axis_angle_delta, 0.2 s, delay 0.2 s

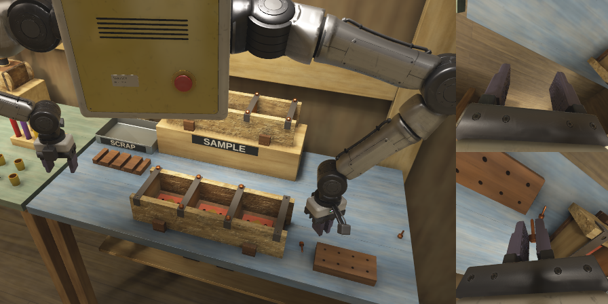R -40 -420 127, -4 -2 -100, -38 93 0, 14. L 130 344 190, 0 0 -100, 0 -100 0, 61. Base. Camera -714 -141 888, 80 -2 -60, 0 -100 2

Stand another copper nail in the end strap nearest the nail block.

right position: -1.1 7.8 2.3; rotation: 0.43 -0.74 0.52 27.8; gripper: 0.0
left position: 0.0 0.0 0.0
base: 0.0 0.0 0.0
